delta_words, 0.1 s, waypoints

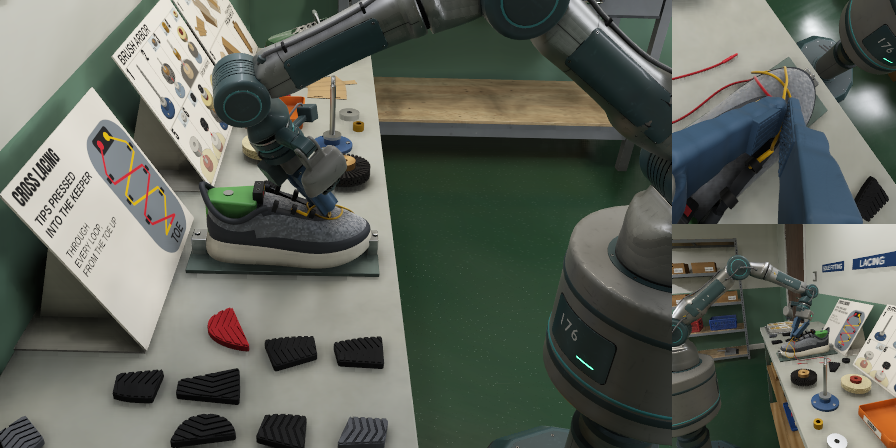R -5 546 910, 46 85 27, 60 -8 -79, 1. Base. Camera 1502, 1 54 84, 100 -2 0

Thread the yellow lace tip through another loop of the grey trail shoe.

R right 4 up 1 near 2 tipnear 7 cw 15 close 1 B500500500
